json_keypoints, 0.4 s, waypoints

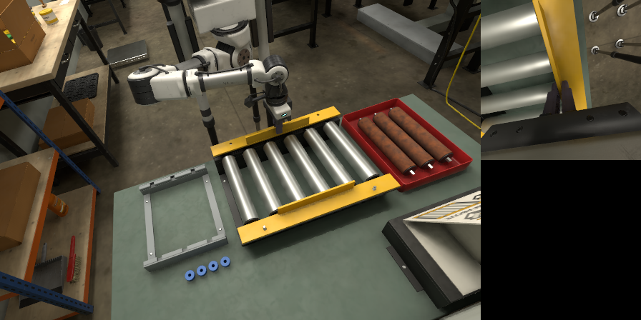R 522 54 138, 0 0 -100, -100 -1 0, 6. Base. Camera 1137 -170 768, -65 8 -76, 28 95 -15
{"arm": {"points": [522.2, 53.1, 258.4, 534.8, 53.7, 138.4, 509.2, 53.4, 138.4]}, "base": [0.0, 0.0, 0.000]}

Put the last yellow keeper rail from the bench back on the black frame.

{"arm": {"points": [522.3, 53.7, 250.6, 531.8, 54.4, 130.6, 511.8, 54.2, 130.6]}}
